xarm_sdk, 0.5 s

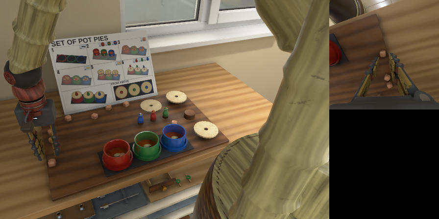R 517 461 65, 0 0 -100, 14 99 0, 33. Base. Camera -113 337 651, 74 -31 -59, -34 -94 6
arm.set_servo_cartesian([516.8, 461.1, 64.7, 179.9, 0.2, 171.7])
arm.set_gripper_position(210)
base.move(0.0, 0.0, 0.0)

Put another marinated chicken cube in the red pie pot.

arm.set_servo_cartesian([517.5, 457.8, 50.2, 180.1, 0.3, 174.3])
base.move(0.2, 0.1, 0.0)
